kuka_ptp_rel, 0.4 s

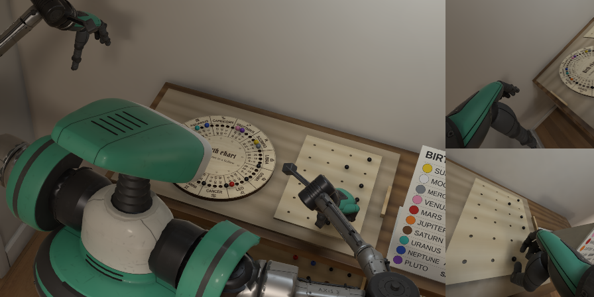R joints 105 73 -104 127 48 -72 82, 498 -261 34, 0 1 -100, 95 -31 0, 12, tips 18 28 106, 17 66 108, 7 44 74, -10 40 66, -22 39 60. L joints 100 93 -53 116 91 -88 23, 431 397 286, 0 1 -100, -100 0 0, 96, tips 15 12 123, 21 -106 124, 4 -106 125, -13 -107 122, -28 -104 102. Torso joints 189. Base. Camera -614 -561 1414, 61 33 -72, 53 -85 5

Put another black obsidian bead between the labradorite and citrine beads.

R: PTP_REL {A1 -1.09, A2 -0.76, A3 -0.37, A4 -0.58, A5 -1.23, A6 0.60, A7 0.93}
